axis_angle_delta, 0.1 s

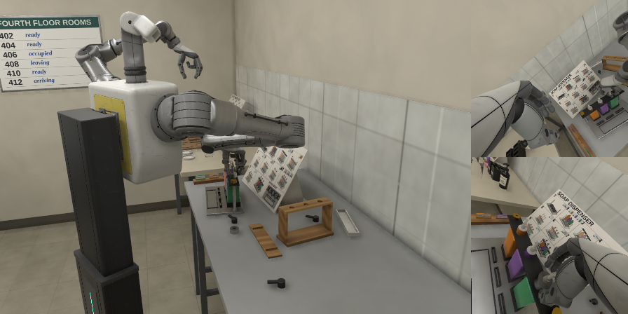R 511 103 1017, -1 0 -100, 100 5 -1, 44, tips 14 20 134, 26 81 136, 7 81 136, -11 43 71. L 532 418 1405, 0 0 -100, -82 57 0, 33, tips 14 -26 134, 25 -75 136, 7 -75 135, -11 -44 71. Base. Camera -466 -1059 1550, 62 73 -30, 75 -66 -3

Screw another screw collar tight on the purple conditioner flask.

right position: 0.4 -0.7 3.5; rotation: -0.18 -0.24 0.95 1.6; gripper: 5.8; thumb: -0.1 -0.8 0.0; index: 0.0 0.9 0.0; middle: 0.0 0.9 0.0; ring: 0.0 0.0 0.0
left position: 0.0 0.0 0.0; thumb: 0.0 0.1 0.0; index: 0.0 0.0 0.0; middle: 0.0 -0.1 0.0; ring: 0.0 0.0 0.0
